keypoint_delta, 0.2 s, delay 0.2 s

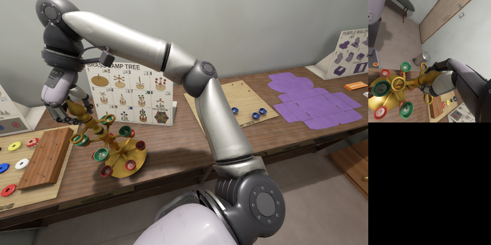R -265 250 205, 0 100 -1, -48 -1 -88, 23, tips 13 22 104, 20 58 105, 5 57 104, -8 34 52. Base. Head -31 54. Camera 557, 0 81 59, 100 0 0

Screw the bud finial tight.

R501497499495501487504501517t501515496i499491498m500492498r500501496 B500500500
